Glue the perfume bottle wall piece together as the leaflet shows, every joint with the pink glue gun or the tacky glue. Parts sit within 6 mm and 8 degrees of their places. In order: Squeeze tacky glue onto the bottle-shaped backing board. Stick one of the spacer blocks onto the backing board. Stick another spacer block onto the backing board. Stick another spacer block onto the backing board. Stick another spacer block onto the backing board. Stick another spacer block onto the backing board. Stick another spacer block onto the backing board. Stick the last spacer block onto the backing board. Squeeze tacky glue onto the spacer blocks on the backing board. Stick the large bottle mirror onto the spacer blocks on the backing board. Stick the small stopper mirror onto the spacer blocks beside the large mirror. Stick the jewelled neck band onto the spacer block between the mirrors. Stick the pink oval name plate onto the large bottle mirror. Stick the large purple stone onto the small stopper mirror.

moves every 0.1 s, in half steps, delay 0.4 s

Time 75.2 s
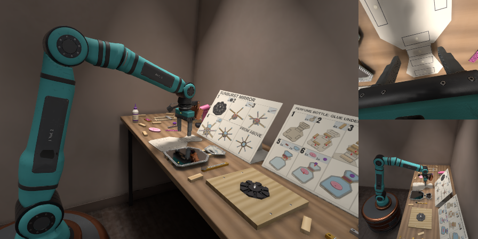C517 R512602504502600501442500581079

R498510499
R498504499
hold
hold
R498500499500500500460
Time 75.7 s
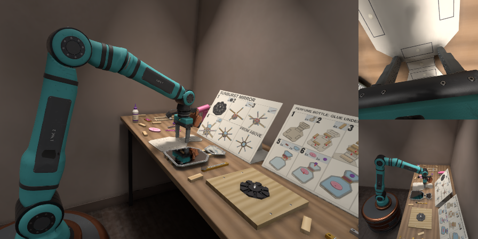C517 R511609503500600500442500581079

R498500499500500500460
R498500499500500500460
R500500500500500500460
R500500500500500500469
hold
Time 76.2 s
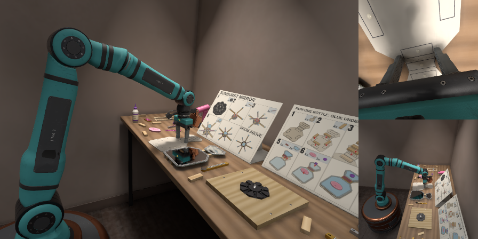C517 R511609503500600500442500581045

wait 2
R500494497
R500484497
R500470497
R497452498
R492446494
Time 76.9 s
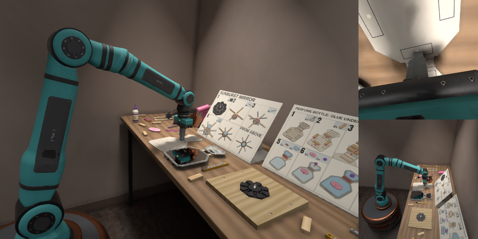C517 R511610503500600500442500581000

R489452492
R488466489
R491480491
hold
hold
